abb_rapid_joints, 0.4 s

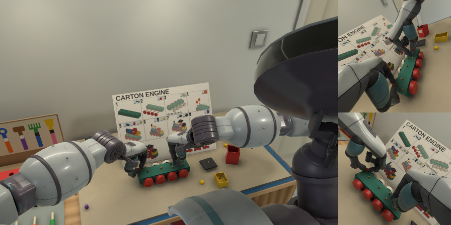R joints 97 34 -83 121 37 -82 72, 645 31 67, 0 0 -100, 97 24 0, 0, tips 21 49 153, 25 64 155, 9 54 81. L joints 102 64 -90 117 68 -40 14, 664 183 51, 4 -6 -100, -71 70 -7, 1, tips 24 -42 133, 27 -71 135, 9 -55 79. Torso joints 418. Base. Camera -66 326 822, 78 -28 -56, -33 -94 2
T_ROB_R: MoveAbsJ [97.2,34.5,-83.4,120.7,37.0,-82.0,72.2], vmax, fine, tool0;
T_ROB_R: g_MoveTo 0.0;
T_ROB_R: Set_thumb [21.2,49.2,152.8];
T_ROB_R: Set_index [25.4,64.0,155.0];
T_ROB_R: Set_middle [9.1,54.1,81.2];
T_ROB_L: MoveAbsJ [101.8,64.0,-89.7,117.0,68.2,-39.6,14.0], vmax, fine, tool0;
T_ROB_L: g_MoveTo 0.7;
T_ROB_L: Set_thumb [24.1,-42.0,133.2];
T_ROB_L: Set_index [27.0,-71.1,135.4];
T_ROB_L: Set_middle [8.8,-55.2,78.6];
Set_torso [418.2];
Set_base [0.0,0.0,0.0];

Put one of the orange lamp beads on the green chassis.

T_ROB_R: MoveAbsJ [97.2,34.4,-83.5,120.6,37.1,-82.0,72.1], vmax, fine, tool0;
T_ROB_R: Set_thumb [22.0,54.0,151.8];
T_ROB_R: Set_index [26.2,59.5,153.8];
T_ROB_R: Set_middle [8.7,54.9,82.9];
T_ROB_L: g_MoveTo 4.7;
T_ROB_L: Set_thumb [24.0,-38.3,132.9];
T_ROB_L: Set_index [26.1,-74.7,135.2];
T_ROB_L: Set_middle [8.8,-55.2,78.5];
